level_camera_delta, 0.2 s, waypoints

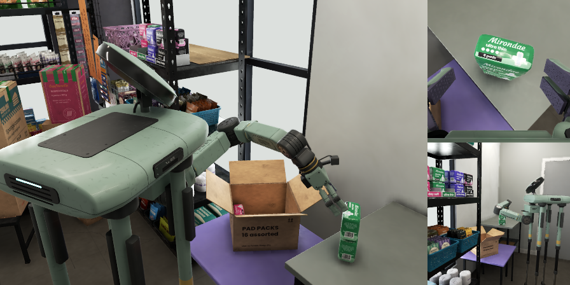R 382 628 951, 63 77 -13, -13 -5 -99, 119. Base. Camera 1641, -1 40 92, 100 2 0

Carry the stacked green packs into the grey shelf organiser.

R496502502501517494500
